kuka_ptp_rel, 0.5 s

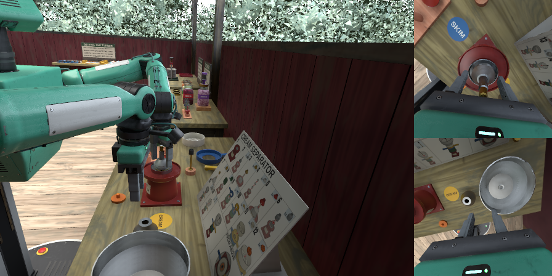R joints 127 62 -117 125 -74 86 -118, 456 -294 210, 0 -1 -100, -7 -100 1, 41. L joints 105 19 -104 107 102 -78 126, 499 3 137, 0 0 -100, 66 -75 -1, 70. Torso joints 499. Base. Camera 532 -791 537, 15 92 -37, 99 -13 6

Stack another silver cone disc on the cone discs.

R: PTP_REL {A1 -0.05, A2 -0.09, A3 -0.02, A4 0.00, A5 -0.03, A6 -0.06, A7 0.07}
L: PTP_REL {A1 6.17, A2 5.49, A3 4.39, A4 1.46, A5 6.89, A6 -6.15, A7 -3.63}
